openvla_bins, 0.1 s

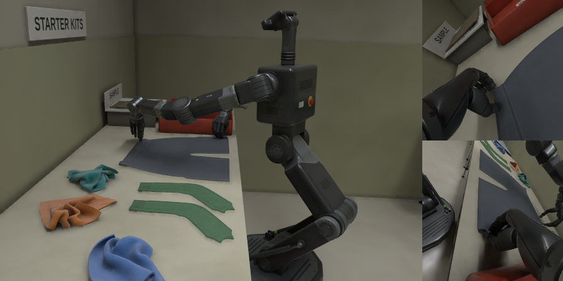R 62 -22 2098, -7 97 23, -44 18 -88, 0, tips 15 42 122, 20 58 125, 5 57 124, -13 55 122, -28 56 109. L -364 -17 1984, -4 95 32, 16 32 -93, 39, tips 15 -20 125, 21 -74 126, 4 -74 126, -12 -73 122, -27 -75 109. Base. Camera 602, 4 -96 -29

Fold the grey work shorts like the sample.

128 128 128 128 128 128 0 128 128 128 128 128 128 128 128 128 128 128 128 128 128 128 127 128 126 128 128 128 107 128 128 128 128 128 128 128 128 128 128 128 128 128 128 128 128 128 128
